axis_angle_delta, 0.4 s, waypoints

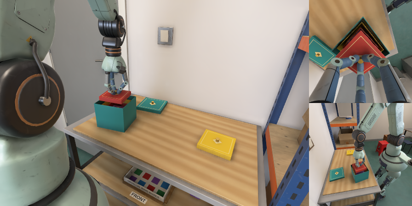R 392 68 163, 2 4 -100, -33 94 3, 8, tips 0 -11 146, 10 6 146, -11 6 146. Base. Camera -174 -293 417, 86 28 -43, 32 -95 3

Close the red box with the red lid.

position: -0.5 -0.6 -2.6; rotation: 0.64 -0.73 -0.24 2.9; gripper: 0.0; thumb: 0.0 1.5 -0.9; index: -1.9 -1.1 -1.3; middle: 1.9 -1.1 -1.3
